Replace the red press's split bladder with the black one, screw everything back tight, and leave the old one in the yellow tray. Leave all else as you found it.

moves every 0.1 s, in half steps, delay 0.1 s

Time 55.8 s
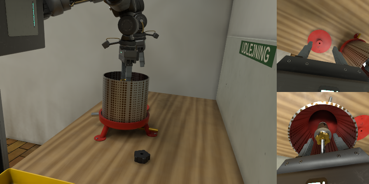C516 R489549463500600500472500596068e463458412 L508538530518598497489500401068e454446571

L504486499e498502507
L503496501500502500500e501502502
L500500500
hold
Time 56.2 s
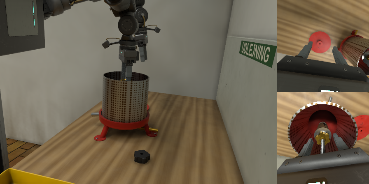C516 R490549463500600500472500596068e463458412 L509535529519598496482499402068e453446572

hold
R500500500500500500460
R500500500500500500460
R500500500500500500460
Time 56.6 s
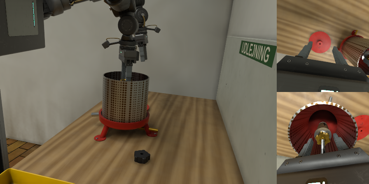C516 R490549463500600500472500596068e463458412 L508535529519598496482500402068e453446572

R500500500500500500460
R500500500500500500460
R500500500500500500490
R500500500500492500490
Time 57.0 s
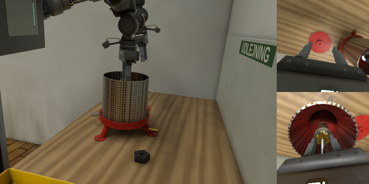C516 R490549463500600500472500596044e463458412 L508535529519598496482500402068e453446572

R500498500500456500490e495484504
R500498500500416500500
R500498500500396500500
R500498500500392500500e489470512
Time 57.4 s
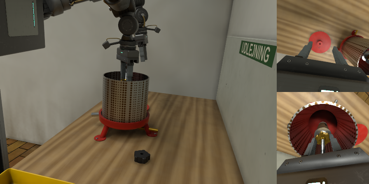C516 R490549463500600500436500577044e462454413 L508535529519598496482499402068e453446572

R500498500500390500500
R500498500500390500500
R500498500500390500500e489472512
R500496500500390500500e492480507
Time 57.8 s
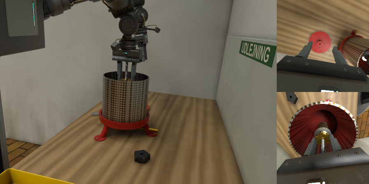C516 R490549463500600500400500508044e460449416 L508535529519598496482499402068e453446572

R500496500502392499500
R500496500502392499500e497494499
R498496501500392500500e501502497
R498496501500390500500
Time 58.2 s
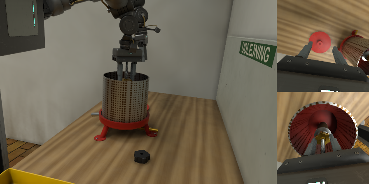C516 R490549463500600500425500434044e459448417 L509535529519598496482499402068e453446572

R498496501502390499500e499498498
R498496501502392499500e502502493
R498496501502392499500
R498494501502390499500e499496498
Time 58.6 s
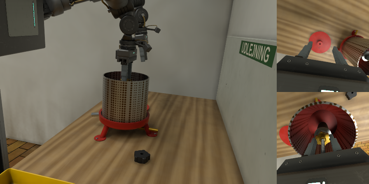C516 R490549463500600500494500400044e459447418 L509535529519598496482499402068e453446572

R498494501502390499500e502502493
R497494499502390499500e501498496
R497494499502390499500e501498496
R497494499502390499500e499496496
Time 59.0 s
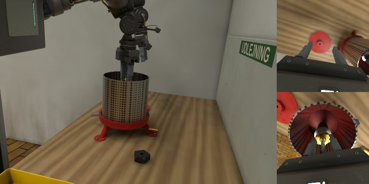C516 R490548463500600499560500420044e459447418 L509535529519598496482499402068e453446572

R499494498502392499500e499496496
R499494498502392499500e501498496
R499494498500390500500e501498496
R499492498500390500500e499496498
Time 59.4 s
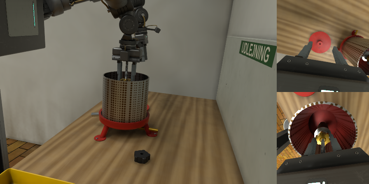C516 R490548463500600499600500497044e459447417 L509535529519598496482499402068e453446572

R499492498500390500500e499496496
R499492498500398500500e497494499
R499492498500436500500
R499492498500474500500
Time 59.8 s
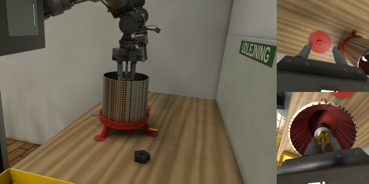C516 R490548463500600500576500566044e459446417 L509535529519598496482499402068e453446572

hold
hold
R500492500500502500517
hold
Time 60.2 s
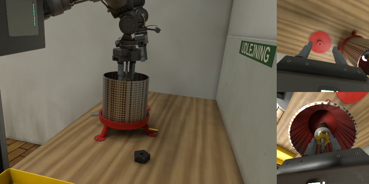C516 R490548463500600500572500569044e459446417 L509535529519598496482499402068e453446572

hold
hold
R497502499501508502500
R500502500501544502500
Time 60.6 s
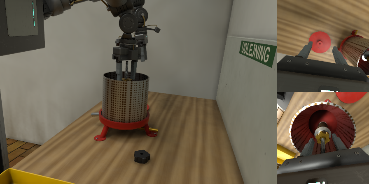C516 R490547463500600500573500569061e459446417 L508535529519598496482500402068e453446572

R500502500500584500500
R497502499500606500500
R497502499500610500500
R500502500500610500500
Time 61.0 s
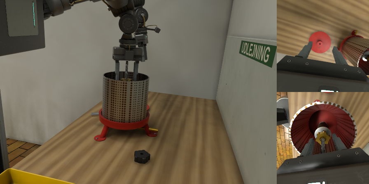C516 R489548463500600500600500505061e461451414 L508535529519598496482499402068e453446572

R502500499500610500500
R500500500500610500500
R498500501500610500500
R500500500500610500500
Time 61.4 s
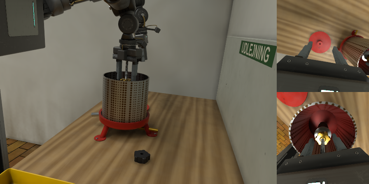C516 R490548463500600500579500438061e463456412 L508535529519598496482499402068e453446572

R500502500500610500500e502508499
R500502500500610500500e499498504
R498500501501608502500e499494503
R498500501501610502500
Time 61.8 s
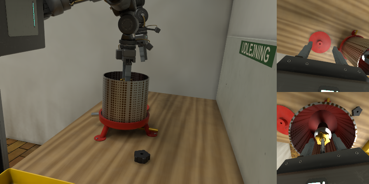C516 R490548463500600500501500400061e463458411 L508535529519598496482499402068e453446572

R499500498500610500500e501500502
R499502498500610500500e499496503
R500500500500610500500e499498504
R500500500500612500500e501502502
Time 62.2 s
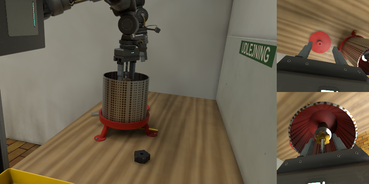C516 R490548463500600500428500430061e463458411 L508535529519598496482500402068e453446572

R500500500500610500500e501502502
R498502501500610500500e499496503
R500500500501610502500
R499500498501610502500e501500502
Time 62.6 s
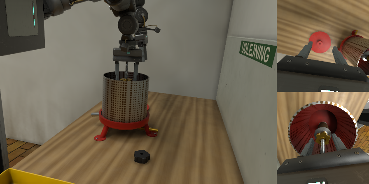C516 R490548463500600500400500503061e463459411 L508535529519598496482499402068e453446572

R499502498500612500500e500500500
R500500500500610500500e499498504
R498500501500612500500
R500500500500610500500e501504497
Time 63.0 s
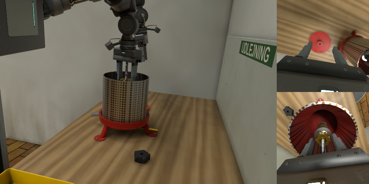C516 R490549463500600500434500575061e464459411 L508535529519598496482499402068e453446572

R500502500500602500500
R500500500500566500500e500502500
hold
hold
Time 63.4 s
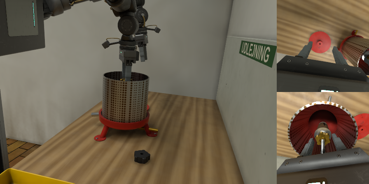C516 R490549463500600500477500597061e464460411 L508535529519598496482499402068e453446572

R500500500500500500500
hold
R499500498500500500460
R499500498500500500460
R500500500500500500460
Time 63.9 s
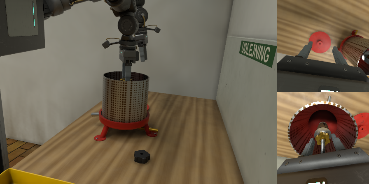C516 R489549463500600500477500597044e464460411 L508535529519598496482499402068e453446572

R500500500500500500460
R500500500500492500490
R500498500500454500490
R500498500500414500490
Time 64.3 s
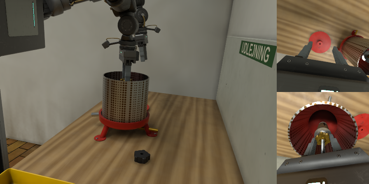C516 R490549463500600500464500593044e464459411 L508535529519598496482499402068e453446572

R500498500500394500500e492472509
R500498500500390500500
R500498500500390500500
R500498500500390500500e491474511
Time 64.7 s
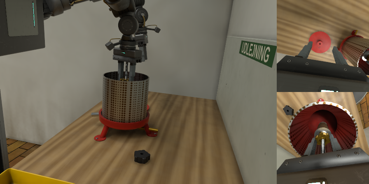C516 R490549463500600500409500540044e462454413 L508535529519598496482499402068e453446572

R500498500500390500500
R500496500500390500500e488470515
R498496501500390500500
R498496501500390500500
